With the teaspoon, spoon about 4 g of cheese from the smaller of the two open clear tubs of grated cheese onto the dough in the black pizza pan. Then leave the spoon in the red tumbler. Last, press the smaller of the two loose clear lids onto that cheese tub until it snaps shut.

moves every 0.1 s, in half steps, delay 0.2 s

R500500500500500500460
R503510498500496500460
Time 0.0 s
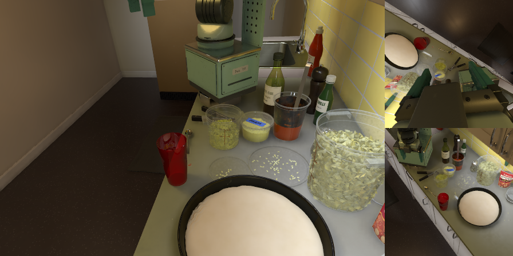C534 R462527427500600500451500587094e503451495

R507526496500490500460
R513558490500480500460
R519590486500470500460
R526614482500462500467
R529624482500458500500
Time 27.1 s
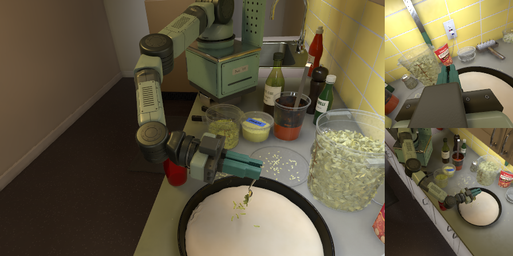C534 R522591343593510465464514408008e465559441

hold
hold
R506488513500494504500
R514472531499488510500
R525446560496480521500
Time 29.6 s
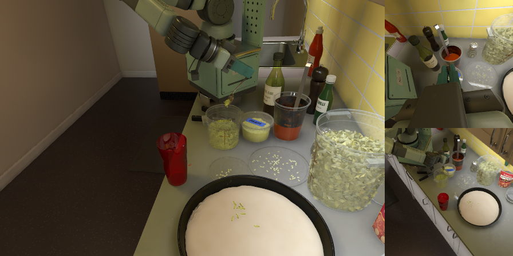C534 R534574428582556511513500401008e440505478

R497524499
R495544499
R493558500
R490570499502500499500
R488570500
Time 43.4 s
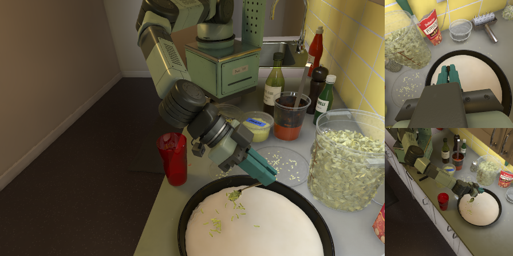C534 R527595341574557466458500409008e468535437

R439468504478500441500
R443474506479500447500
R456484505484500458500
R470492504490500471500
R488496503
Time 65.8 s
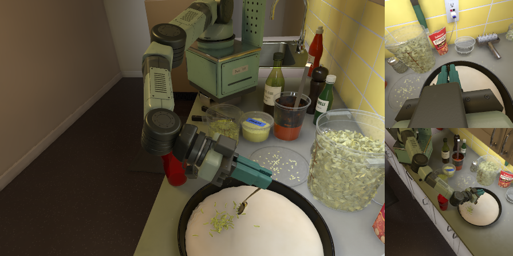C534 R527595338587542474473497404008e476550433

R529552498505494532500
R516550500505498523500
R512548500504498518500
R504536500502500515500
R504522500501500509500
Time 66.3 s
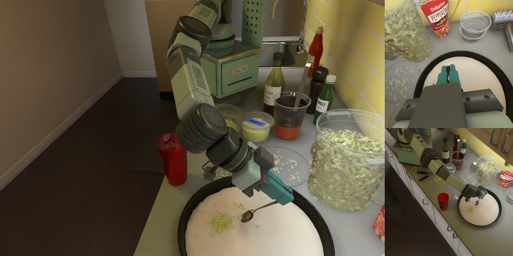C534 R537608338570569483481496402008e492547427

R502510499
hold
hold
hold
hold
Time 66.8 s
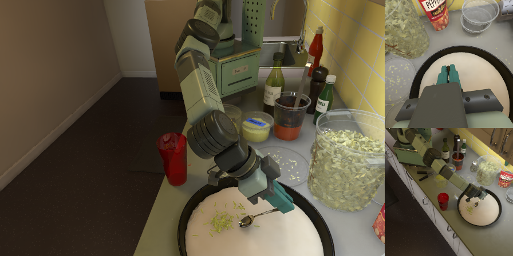C534 R538613338565574484481495402008e496549426

hold
R500502500
hold
R500504500
hold
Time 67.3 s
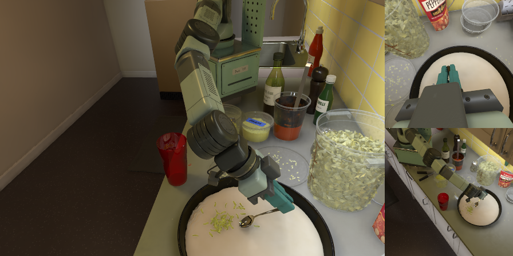C534 R538613338565574484481495402008e496549426

R500504500
hold
R500504500
R500500500
hold
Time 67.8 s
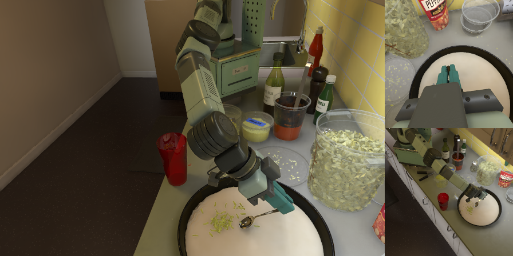C534 R538614338565574484481495402008e496549426

hold
hold
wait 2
R497500502
R492498502
R483498503
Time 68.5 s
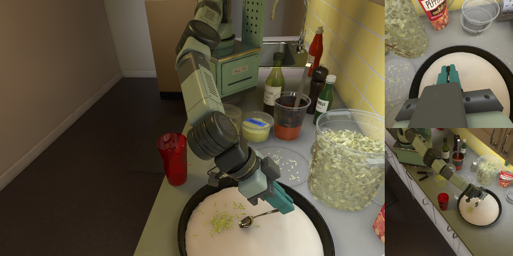C534 R538614338565574484481495402008e496549426

R476498503
R470500504
R468500505
R468500505
R467500504
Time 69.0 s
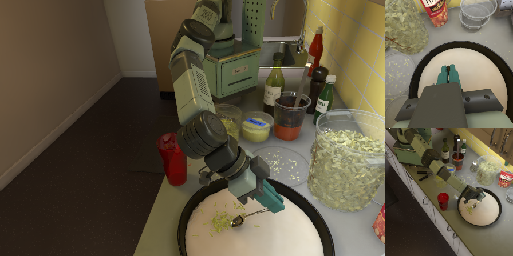C534 R532614338565574484481495402008e493549427

R465500505
R471502506501500502500
R480506503502500511500
R494514501504500521500
R504520500504500530500
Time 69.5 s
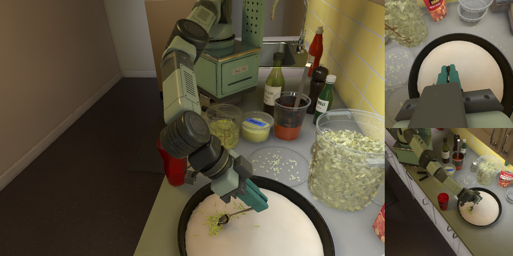C534 R524614340565575484481496402009e489549428

R506522499504500533500
R511518498505500535500
R511512498505500535500
R515502498504500533500
R514494496504502530500
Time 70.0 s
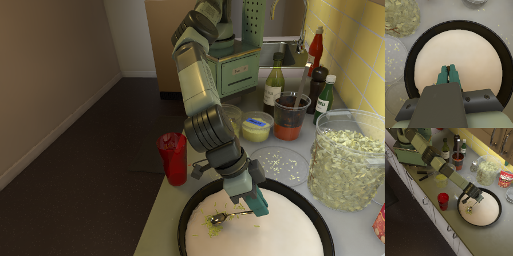C534 R525619340543589487482494402009e494544426

R514490496505502527500
R512488497504500526500
R509492499501500518500
R505496501502500511500
R502498499501500506500
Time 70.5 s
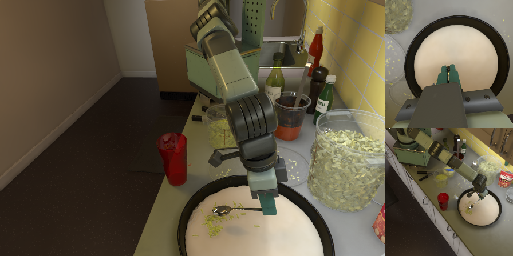C534 R529617339519598490484493402009e507540424

hold
hold
hold
hold
hold
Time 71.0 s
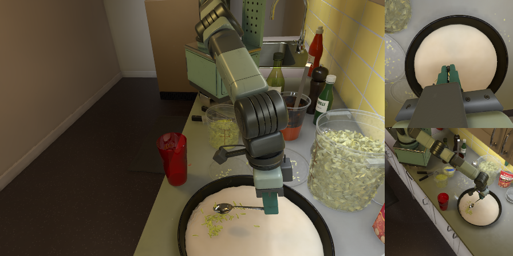C534 R529616339516598491484493402009e511540423

R503494512500498500500
R504486526500496500500
R507472547500494500500
R512462565501492497500
R514454581501490497500
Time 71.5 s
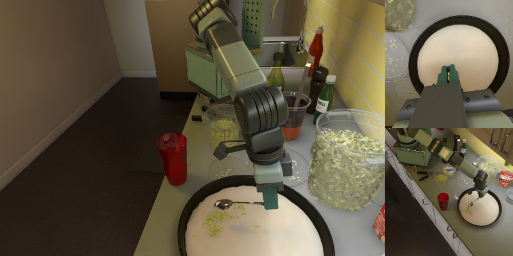C534 R530615342516598491485493401009e507535424

R515454587502490499500
R517452590502490499500
R517454590502490499500
R516458591501490497500
R517462593501488497500
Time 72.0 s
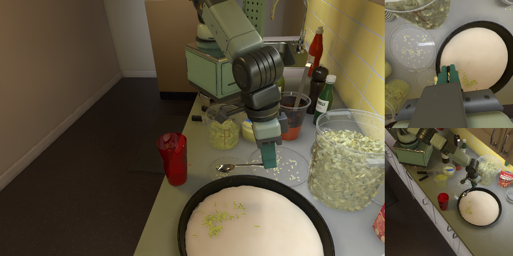C534 R533604361518598491493493401009e496507432

R514470597501490497500
R514478597502490496500
R513486598502490496500
R515490601502490496500
R514492599501492497500
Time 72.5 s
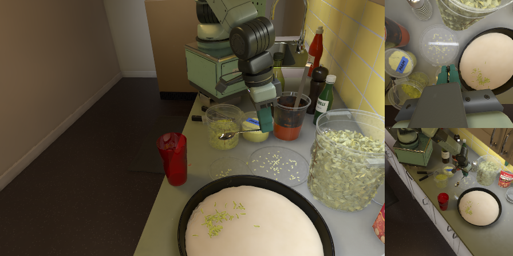C534 R537595387521598493502493400009e491488444

R512494600502492496500
R511494599502492496500
R510494601502490496500
R510490594500492493500
R508484582502492487500
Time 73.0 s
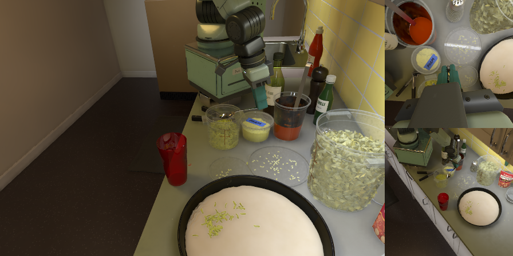C534 R540593413524597496509493401009e490476455

R502476562506494475500
R497468542508496463500
R488458519508498451500
R480452505508500444500
R471450494510500440500
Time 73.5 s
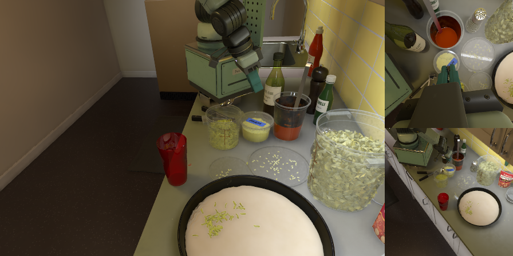C534 R541588430544590501513494401008e476474465

R464452491511500437500
R460458492511500437500
R455466492509500438500
R450474491509500438500
R447478490509500438500
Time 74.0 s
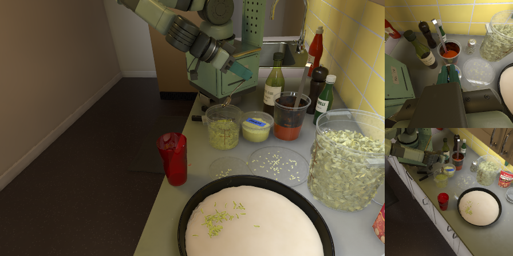C534 R532576429583555507510497401008e437508481

R448486492510500443500
R448492492510500447500
R459496494507500458500
R472500496504500472500
R487500498502500487500
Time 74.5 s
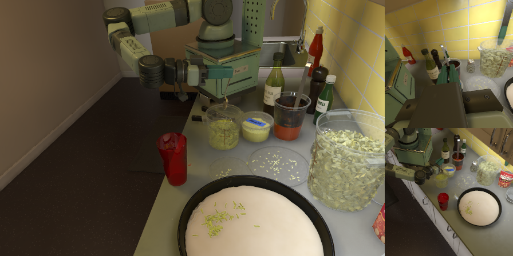C534 R519571426599507509509500400008e427545492

hold
hold
R502500499500500500500
hold
hold
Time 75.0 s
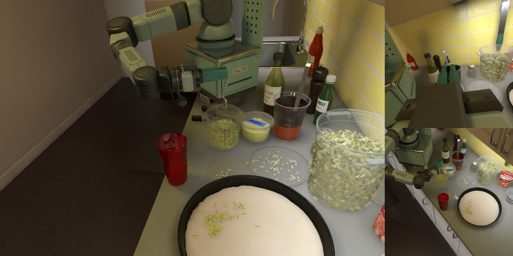C534 R516571426600498509509500400008e427553494

R499500498
R498496489499504503500
R495492473499512505500e498474497
R489488455500520507500e496450493
R483488438500528512500e497428490
R475486420499538514500e500412488
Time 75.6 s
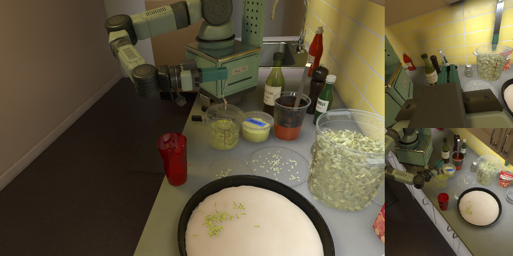C534 R516571424600500506506500400009e427551494

R464486402501546518500e506402487
R448486387504554521500e512392486
R433488382506558522500e519392486
R418488384508562521500e525398487
R413488399509558518500e526412489
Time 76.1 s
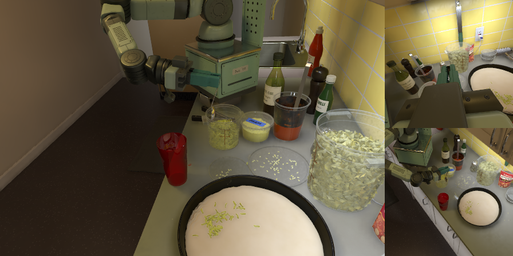C534 R507567399593515467467499406009e428529490

R413488419509550515500e525426492
R422490437507542512500e522442494
R445490459507530508500e518458496
R468494478505518504500e511476498
hold
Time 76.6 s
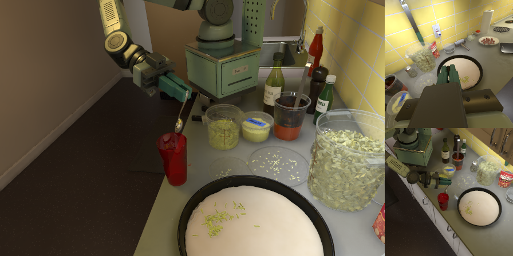C534 R486564377568530433430498428009e435508487

R496500498
hold
hold
hold
hold
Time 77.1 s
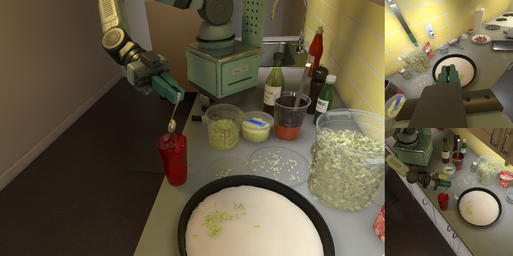C534 R484563375564532430427498432009e436505487

R499510503
R498522504500498500500
R496544505499496498500
R494560506498494497500
R495572508497492495500
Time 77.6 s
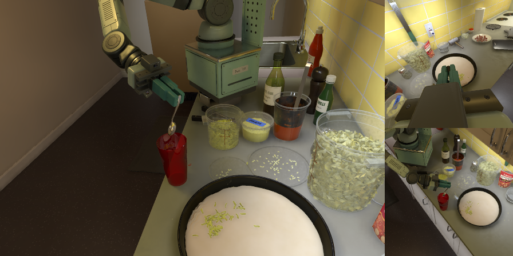C534 R483566376565532431428498431009e435506487

R494574509498492497500
R494572509500494496500
R492568507501496497500
R494560506
R492556507500498500500
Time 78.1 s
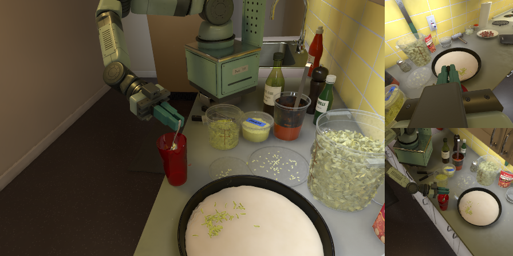C534 R482582377570528434431499427009e431522484

R492550507
R493544504e499530494
R495534503e500522496
R497522502500500500510e501514497
R499510503500500500507e500508500
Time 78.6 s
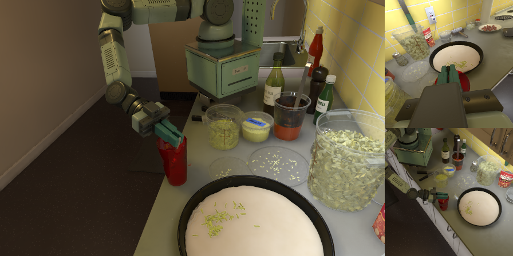C534 R480597379571528435433500426009e430532483

Re500502500
hold
hold
hold
hold
R500490500
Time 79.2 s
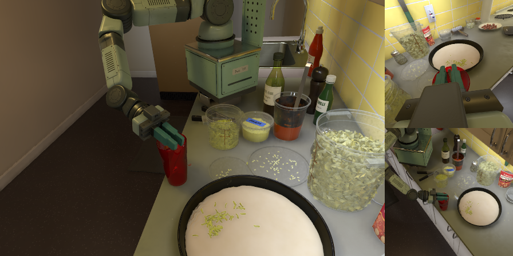C534 R480599379571528435433500426016e430534483

R498478501
R497462502
R499452503504502502500
R507454503510504508500
R515466502521506515507
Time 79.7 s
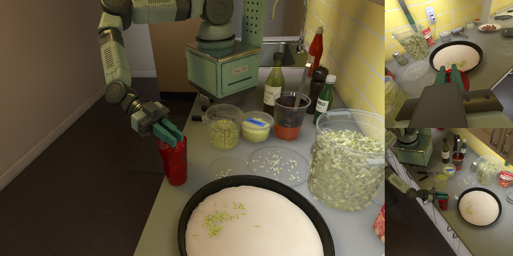C534 R480595380571528435433500426016e430531483

R525486499533508524500
R534502498542510531500
R541512498545512536500
R539514499548514536500
R539512499549514538500
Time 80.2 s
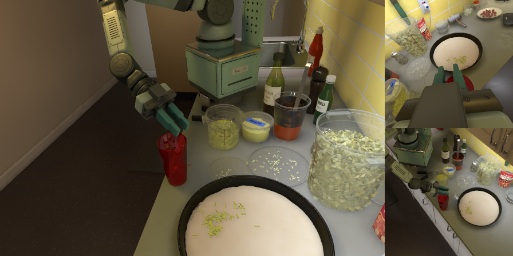C534 R484589380561552440428504431023e439506478

R535510500549514538500e680406412
R538508500549514538500e684436421
R539508502549514538500e673464430
R533518504545514536500e649494440
R528530504540512532500e625520443
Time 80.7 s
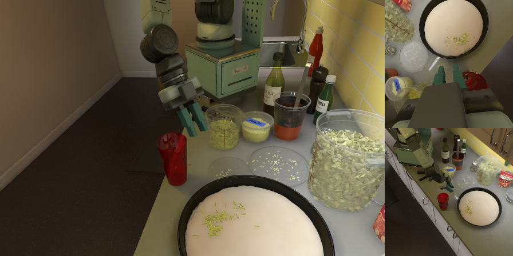C534 R494592380531588465418506442023e479480456

R519554505532510525500
R512574504522506517500
R505594504516504511500
R499602503510504508500
R499602503506502506500
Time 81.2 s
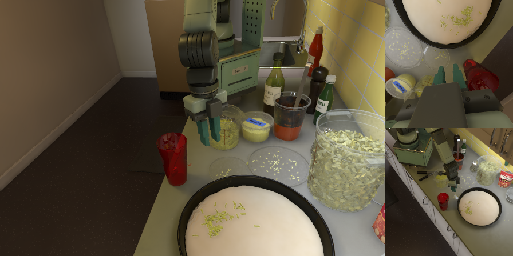C534 R500599381506599491413501451023e507485442

R499598503505502504500
R498574501504502502500
R498548501504502502500
R500522500501500502500
hold
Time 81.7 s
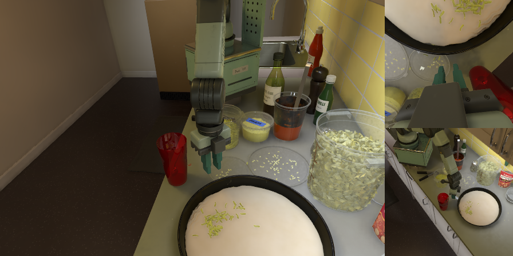C534 R500626381500600499411500454023e509503431

R500500500
hold
hold
R502504499500496500500
R501508497500492500500
R501510497500490500500
